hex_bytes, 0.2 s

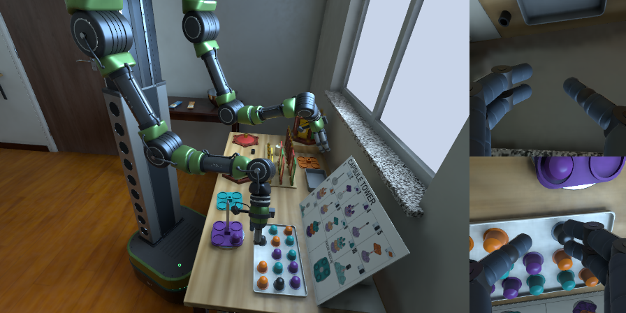R 86 639 547, -1 99 14, 3 -14 99, 31, tips 0 -25 146, 12 23 147, -12 23 147. L 411 509 922, 47 86 -19, 38 0 93, 31, tips 0 24 146, 12 -23 147, -12 -23 147. Base. Camera 722, 1 53 85, 100 -3 0

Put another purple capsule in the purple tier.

6DA7817FA80183A655C11800800800800800800800800800800800800800800800C08800800800800800800800800800800800800
